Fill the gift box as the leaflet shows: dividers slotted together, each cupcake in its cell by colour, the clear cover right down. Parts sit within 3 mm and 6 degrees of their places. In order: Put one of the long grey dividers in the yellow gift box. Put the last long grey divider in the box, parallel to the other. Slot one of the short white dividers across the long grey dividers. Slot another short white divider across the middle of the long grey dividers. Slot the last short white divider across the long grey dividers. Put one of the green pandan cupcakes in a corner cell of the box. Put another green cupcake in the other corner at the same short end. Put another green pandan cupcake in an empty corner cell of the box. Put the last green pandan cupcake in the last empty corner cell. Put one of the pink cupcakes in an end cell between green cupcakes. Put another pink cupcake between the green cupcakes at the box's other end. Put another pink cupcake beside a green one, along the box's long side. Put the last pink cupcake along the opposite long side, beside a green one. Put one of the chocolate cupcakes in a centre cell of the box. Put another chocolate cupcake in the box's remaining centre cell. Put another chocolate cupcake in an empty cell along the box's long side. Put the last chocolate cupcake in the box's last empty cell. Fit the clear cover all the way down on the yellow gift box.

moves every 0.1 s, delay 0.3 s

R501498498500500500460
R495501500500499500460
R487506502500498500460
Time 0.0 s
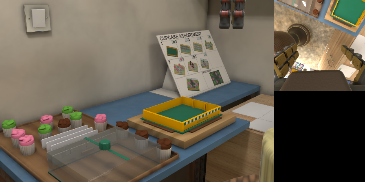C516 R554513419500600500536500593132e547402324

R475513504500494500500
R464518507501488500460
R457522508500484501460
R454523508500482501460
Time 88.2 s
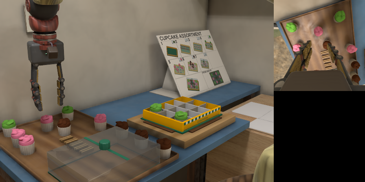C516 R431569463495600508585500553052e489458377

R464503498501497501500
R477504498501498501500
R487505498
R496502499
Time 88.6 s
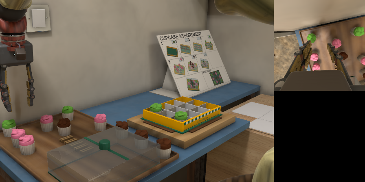C516 R409570463493599509582500558052e478471378

R500499499
hold
hold
R500505498
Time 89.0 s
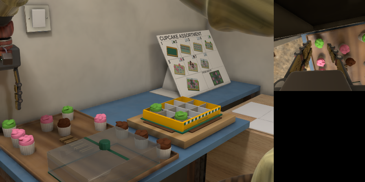C516 R402573463493599509581500559052e474479378

R500512498
R501519497
R501520498
R502516498
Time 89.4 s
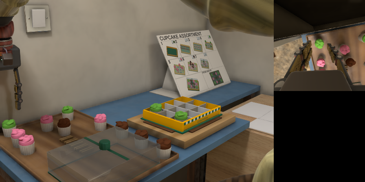C516 R401574463492599510581501559052e474479378

R502511498
R502504498
hold
hold
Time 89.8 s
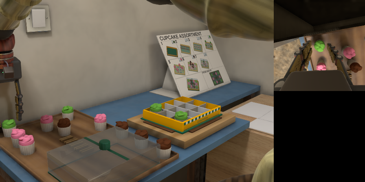C516 R401583463493599509581501559052e473485379

R501497498500500500478
hold
hold
hold
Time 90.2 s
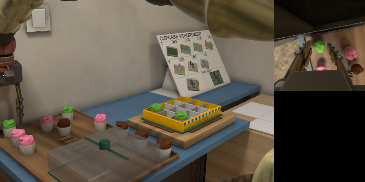C516 R401584463492599510581501559052e473485379

hold
hold
hold
hold
